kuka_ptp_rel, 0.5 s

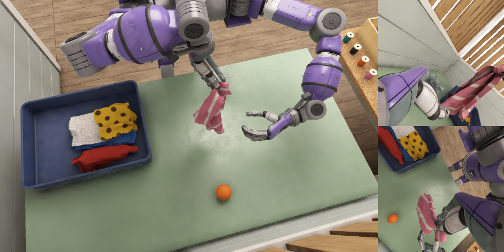R joints 148 31 -76 104 -58 94 61, 425 -13 421, 61 42 -67, -70 -10 -71, 0, tips 14 42 124, 23 50 126, 4 53 126, -13 47 122. L joints 123 56 -116 88 7 55 153, 491 105 239, -55 -81 -20, -83 56 0, 39, tips 15 -20 124, 21 -74 125, 4 -73 125, -13 -73 122. Torso joints 406. Base. Camera 766 -178 1040, -36 10 -93, 24 97 1

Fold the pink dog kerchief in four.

R: PTP_REL {A1 -0.07, A2 0.06, A3 -0.02, A4 -0.06, A5 -0.03, A6 0.02, A7 -0.12}
R: GRIP(0.3)
L: PTP_REL {A1 -2.53, A2 12.40, A3 2.28, A4 20.07, A5 4.60, A6 -21.57, A7 -5.31}
L: GRIP(30.1)
L: SET_thumb({thumb_x 0.9, thumb_y -6.7, thumb_z -0.6})
L: SET_index({index_x 0.0, index_y 5.4, index_z 0.3})
L: SET_middle({middle_x -0.1, middle_y 2.2, middle_z -0.5})
